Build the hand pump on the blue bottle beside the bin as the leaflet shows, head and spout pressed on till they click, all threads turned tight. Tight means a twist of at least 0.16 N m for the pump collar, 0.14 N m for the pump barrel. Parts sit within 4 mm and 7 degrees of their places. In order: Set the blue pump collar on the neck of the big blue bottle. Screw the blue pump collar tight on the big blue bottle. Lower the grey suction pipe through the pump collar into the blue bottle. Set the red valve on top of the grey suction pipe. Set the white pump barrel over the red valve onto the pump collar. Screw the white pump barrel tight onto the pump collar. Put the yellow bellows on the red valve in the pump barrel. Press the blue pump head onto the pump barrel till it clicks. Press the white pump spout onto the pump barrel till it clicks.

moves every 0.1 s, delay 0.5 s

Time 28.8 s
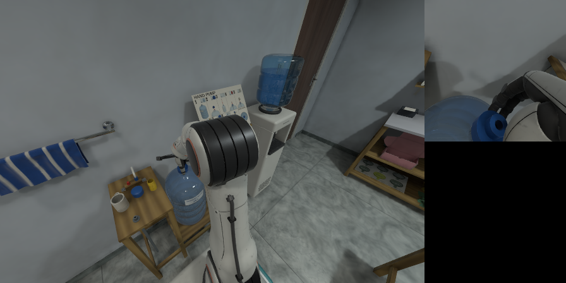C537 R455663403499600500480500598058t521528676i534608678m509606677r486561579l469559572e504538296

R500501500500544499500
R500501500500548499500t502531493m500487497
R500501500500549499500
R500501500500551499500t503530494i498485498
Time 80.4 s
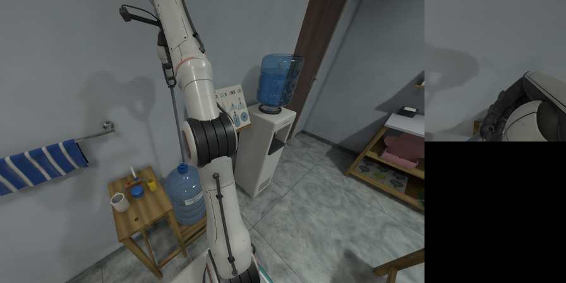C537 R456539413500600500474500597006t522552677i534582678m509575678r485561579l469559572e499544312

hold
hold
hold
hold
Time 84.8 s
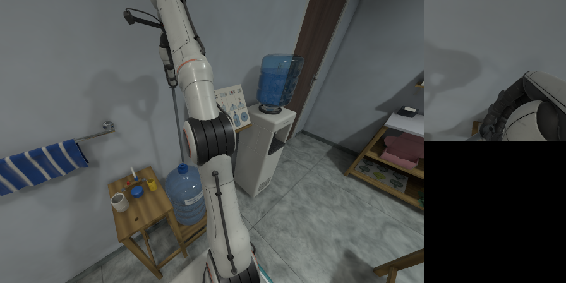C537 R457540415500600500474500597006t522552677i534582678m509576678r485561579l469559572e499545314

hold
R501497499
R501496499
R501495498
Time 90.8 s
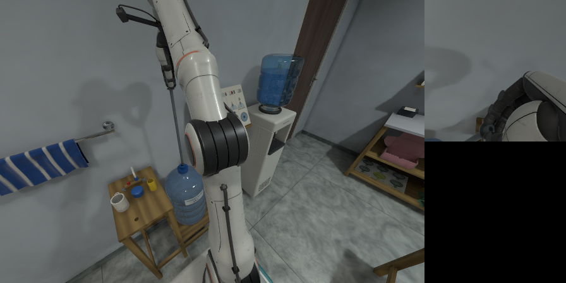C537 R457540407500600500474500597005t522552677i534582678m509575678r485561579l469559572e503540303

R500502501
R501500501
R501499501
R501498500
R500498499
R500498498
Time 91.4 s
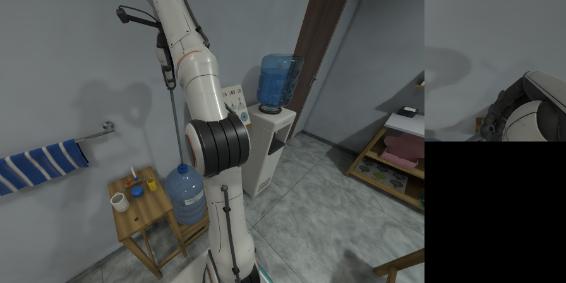C537 R457540407500600500474500597005t522552676i534582678m509575678r485561579l469559572e503540302

R500498498
R500498498
R500499498
R500500498
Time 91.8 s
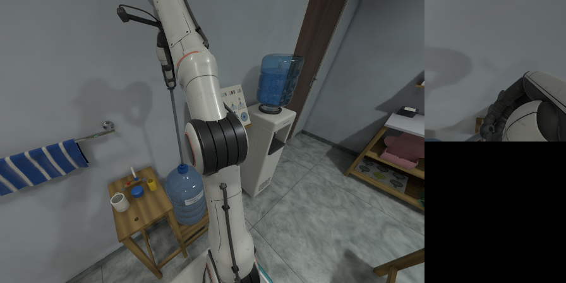C537 R457539407500600500474500597006t522552676i534582678m509575678r485561579l469559572e502541304

hold
hold
hold
R500498498
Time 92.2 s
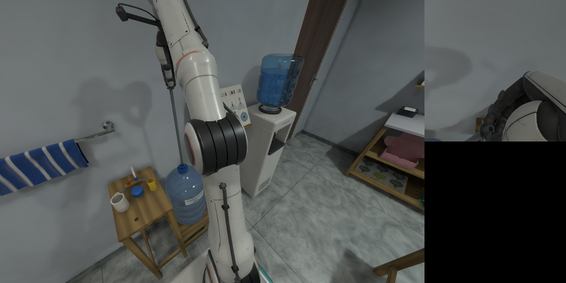C537 R457539407500600500474500597006t522552676i534582678m509575678r485561579l469559572e502541304

hold
R500499498
R500500498
R500499497
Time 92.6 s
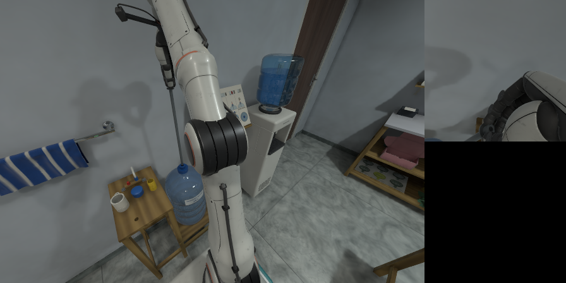C537 R456539407500600500474500597006t522552676i534582678m509575678r485561579l469559572e502541303

R500499497
R500500498
R500501499
R501501499
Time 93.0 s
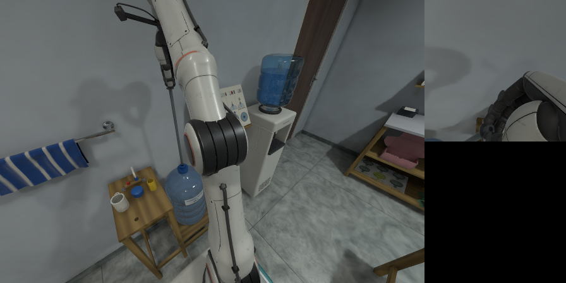C537 R456539406500600500474500597006t522552676i534582678m509575678r485561579l469559572e502541303

R501501499
R501502499
hold
R501502500
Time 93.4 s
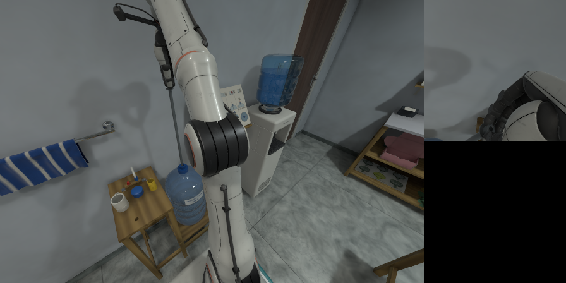C537 R456539406500600500474500597006t522552676i534582678m509575678r485561579l469559572e502540302

hold
hold
hold
R499501499
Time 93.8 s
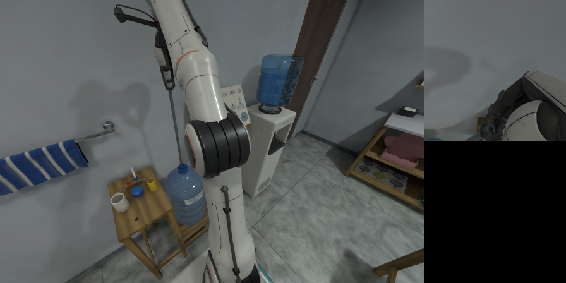C537 R456540406500600500474500597005t522552676i534582678m509575678r485561579l469559572e503540301

hold
R499500499t503511497i498490497
R500499499
R501498500
hold
R502499500
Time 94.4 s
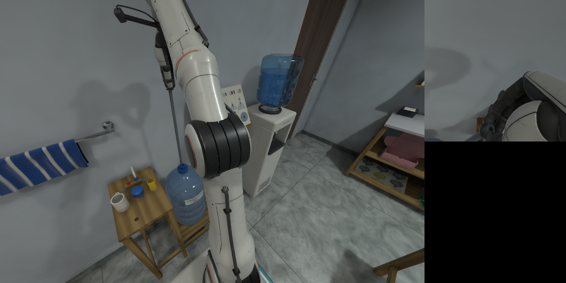C537 R456540406500600500474500597005t522552676i534582678m509575678r485561579l469559572e503540301

R502499500
hold
R502499499
R502500499
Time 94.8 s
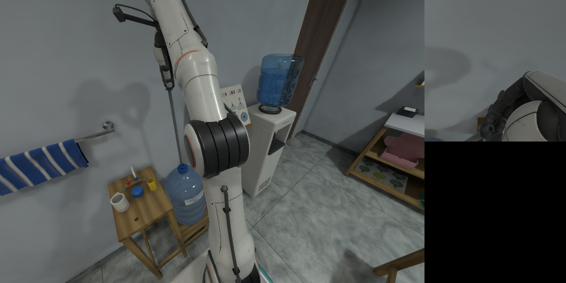C537 R456540406500600500474500597006t522552676i534582678m509576678r485561579l469559572e503540302

R501501499
hold
R501502500
R501503500
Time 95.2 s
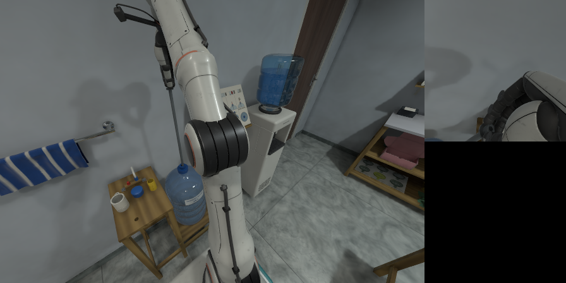C537 R456539406500600500474500597005t522552676i534582678m509576678r485561579l469559572e502540302

hold
R500504500
hold
hold
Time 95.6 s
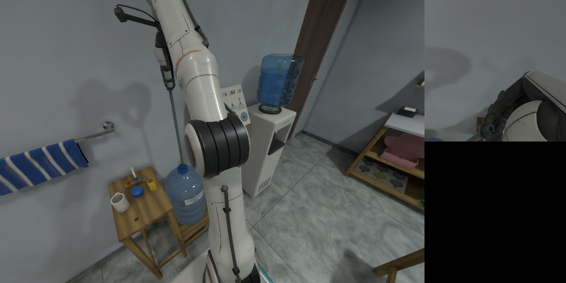C537 R456540406500600500474500597005t522552676i534582678m509576678r485561579l469559572e503540302

R500502500
R500500500
R500499500
R500498499
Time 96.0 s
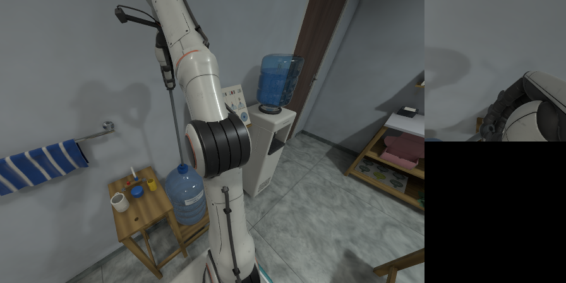C537 R456540406500600500474500597005t522552676i534582678m509576678r485561579l469559572e503540301

R500497499
R499497500
hold
R499500500
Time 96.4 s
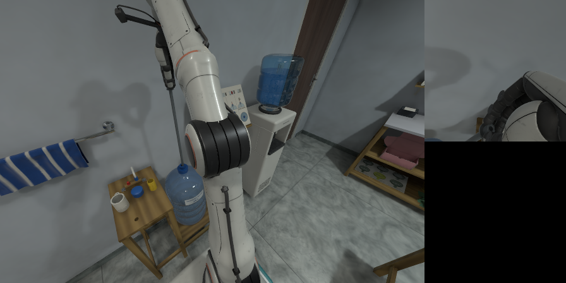C537 R456540406500600500474500597005t522552676i534582678m509576678r485561579l469559572e503540302

R499500500
R498499500
hold
hold
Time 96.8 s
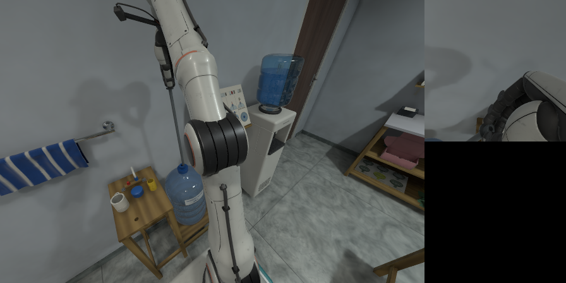C537 R456539406500600500474500597005t522552676i534582678m509576678r485561579l469559572e502541303

hold
hold
hold
R500500499
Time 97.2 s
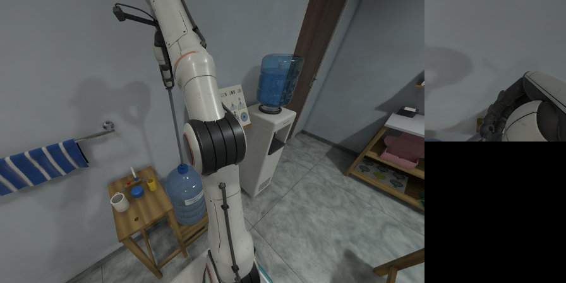C537 R455539407500600500474500597005t522552676i534582678m509576678r485561579l469559572e502541304

hold
R499499499
hold
hold
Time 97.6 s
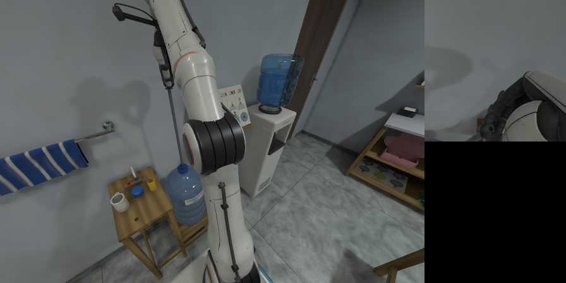C537 R455539407500600500474500597005t522552676i534582678m509576678r485561579l469559572e502541304

hold
R501500500
R501501500
R501502500
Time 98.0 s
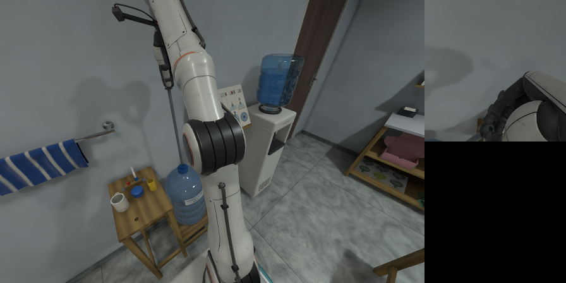C537 R454539407500600500474500597005t522552676i534582678m509576678r485561579l469559572e501541304

R500502499
R500502499
R501501499
hold
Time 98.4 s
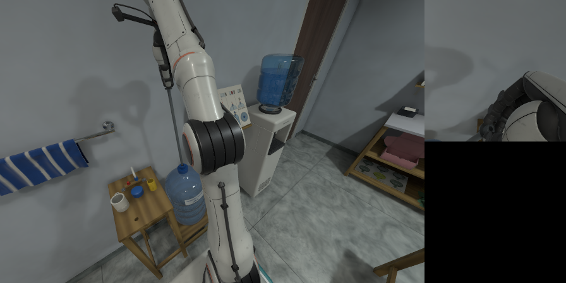C537 R454539407500600500474500597005t522552676i534582678m509576678r485561579l469559572e501541304

R501500499
hold
hold
R501509499
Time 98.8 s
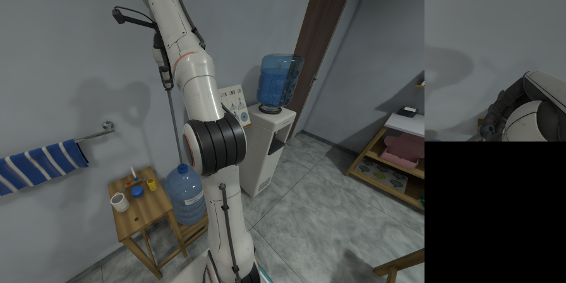C537 R454541407500600500474500597005t522552676i534582678m509576678r485561579l469559572e502541303

R501521498
R502532496
R502541495
R502550495
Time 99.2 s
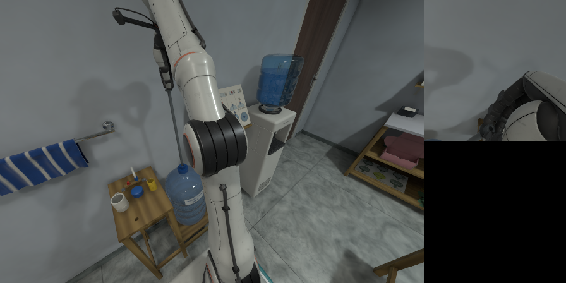C537 R454541407500600500474500597005t522552676i534582678m509576678r485561579l469559572e502541303

R502556495
R502558495
R502560495
R502559495
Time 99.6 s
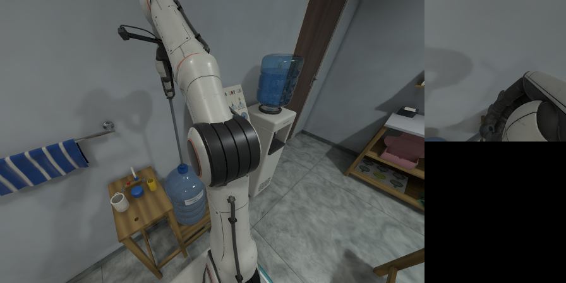C537 R455552406500600499474501597005t522552676i534582678m509576678r485561579l469559572e505538296

R502558495
R501559496
R501560497
R501560498
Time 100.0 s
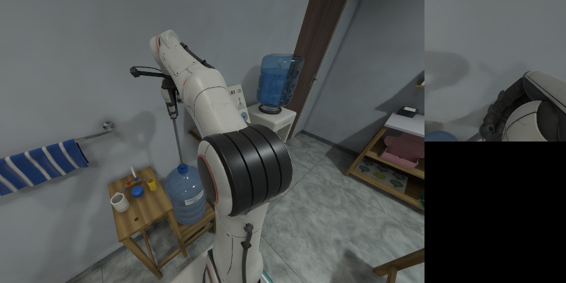C537 R455577404500600499474501597006t522552676i534582678m509576678r485561579l469559572e510536284

R501560498
R501559499
R501557500
R501552500
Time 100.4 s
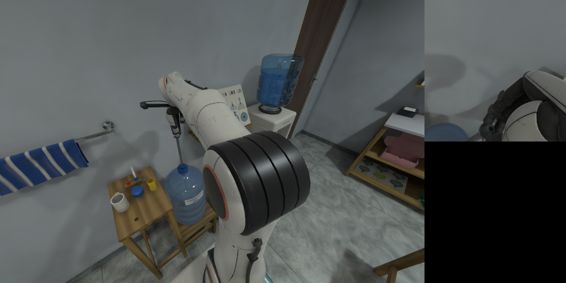C537 R455603403500600500474500597006t522552676i534582678m509576678r485561579l469559572e513536279

R501546499
R501536500
R501526500
R501515500
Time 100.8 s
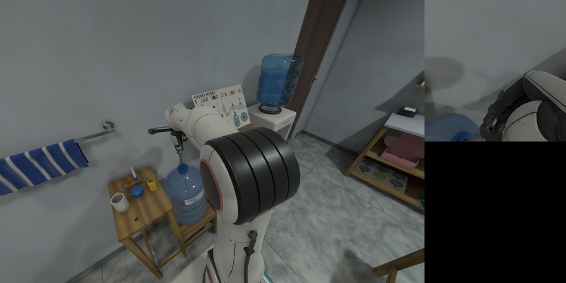C537 R455632403500600499474501597006t522552677i534582678m509576678r485561579l469559572e511536283

R501507500
R500502500
R500502499
hold
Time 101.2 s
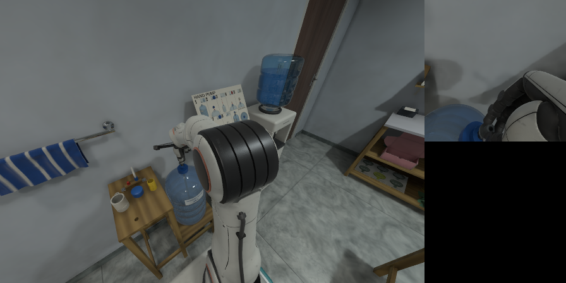C537 R456649402500600499474500597006t522552676i534582678m509576678r485561579l469559572e508537289

R501500500
hold
hold
Rt502508498i498492498
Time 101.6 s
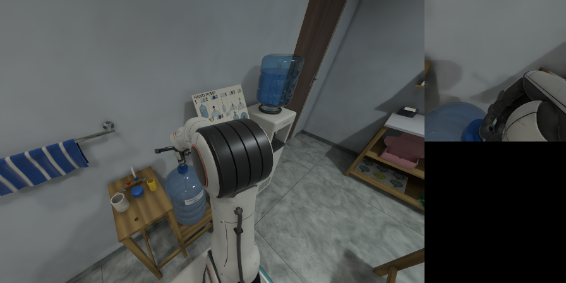C537 R455652403500600500474500597006t522552677i534582678m509576678r485561579l469559572e507537290

Rt501503499i499497499
Rt500499500i500501500m500501500
Rt500499500i500501500m500502500
Rt500498500i500502500m500503500
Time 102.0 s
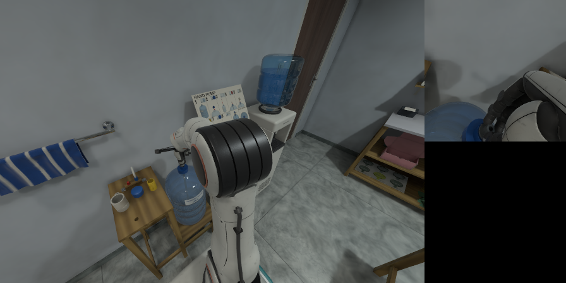C537 R456652403500600500474500597006t522552676i534582678m509576678r485561579l469559572e507537291

Rt500498500i500502500m500503500
Rt500497500i500504499m500504500
Rm500504500
Rt500499500i500501500m500504500r500499502l500499502
Ri499498500m500504500l500500504
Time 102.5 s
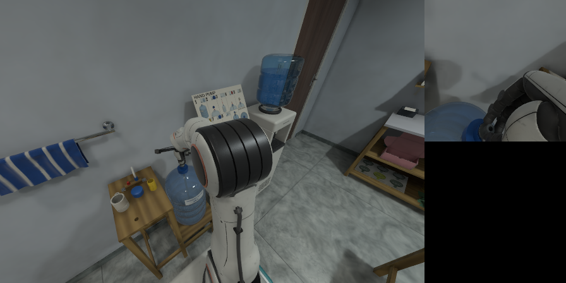C537 R456652403500600500474500597008t522551677i535584679m509576678r485561579l469559572e507537291

Rt500498500i499500500m500506500r501497508l500499505
R501496499t500496500i499502500m500506500r501498505l501497508
R501491499r500496506
R500487500r500497505l501500504
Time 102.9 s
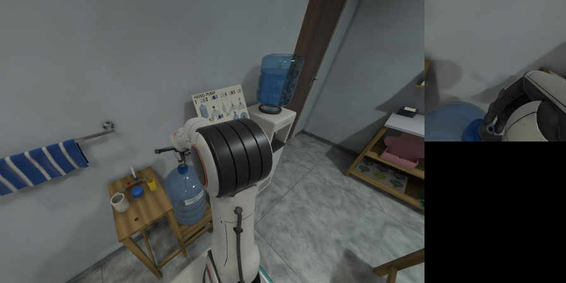C537 R456652403500600500474500597015t522548677i535587678m509581678r485561579l469559572e507537291

R500485500r500498504l501500502
R500489499r500500503l501500502
Rr500501502
Rr500501502l500499502
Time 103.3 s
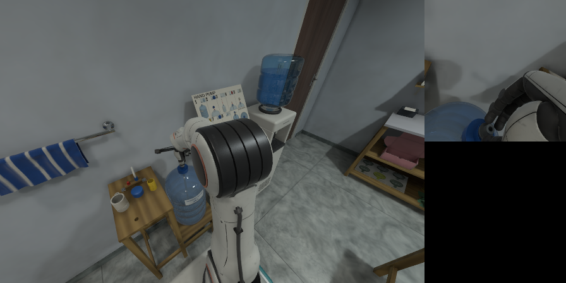C537 R456651402500600500474500597020t522546677i534587678m509587678r486558586l469558578e508537290

Rr500501502
hold
hold
Rt500498501i500503501
